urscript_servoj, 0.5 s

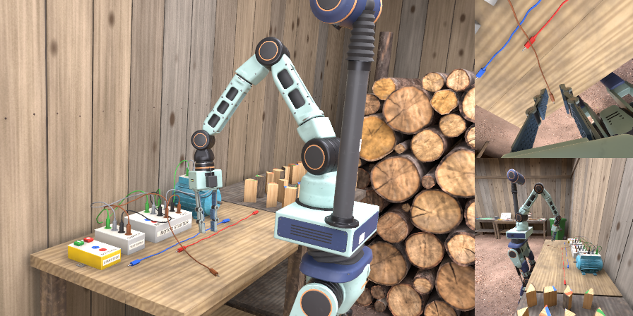R joints 16 34 26 122 -12 38 44, 381 68 124, -19 9 -98, -45 -89 0, 31. Torso joints 426. Base. Camera -438 1335 646, 49 -85 -19, -86 -51 6
servoj([0.2837, 0.5891, 0.4527, 2.1231, -0.2096, 0.6692, 0.7673])
rq_move(198)
set_torso([0.426])
set_base([0.000, 0.000, 0.0000])

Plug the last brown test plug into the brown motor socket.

servoj([0.3383, 0.8326, 0.5285, 1.9663, -0.0600, 0.9340, 0.6519])
set_base([0.000, 0.000, 0.0001])
